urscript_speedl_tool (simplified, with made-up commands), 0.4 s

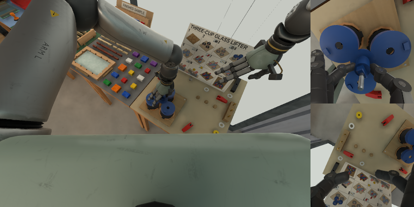R 355 393 297, 0 100 0, -100 0 -1, 45, tips 0 -32 129, 23 101 131, 0 31 130, -23 101 131. L 47 605 326, -4 100 -2, 89 5 46, 23, tips 0 22 144, 23 -83 144, 0 -19 146, -23 -77 145. Base. Camera 722, 0 91 42, 100 0 0

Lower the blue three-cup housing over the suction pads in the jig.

right: speedl(in_tool([0.000, 0.000, 0.000, 0.00, 0.00, 0.00]), a=5)
right: rq_move(164)
right: set_thumb([0.000, 0.000, 0.000])
right: set_index([0.000, 0.000, 0.000])
right: set_middle([0.000, 0.000, 0.000])
right: set_ring([0.000, 0.000, 0.000])
left: speedl(in_tool([0.001, 0.001, 0.025, 0.00, 0.00, 0.00]), a=5)
left: rq_move(238)
left: set_thumb([0.000, 0.000, 0.000])
left: set_index([0.000, 0.000, 0.000])
left: set_middle([0.000, 0.000, 0.000])
left: set_ring([0.000, 0.000, 0.000])
set_base([0.000, 0.000, 0.000])
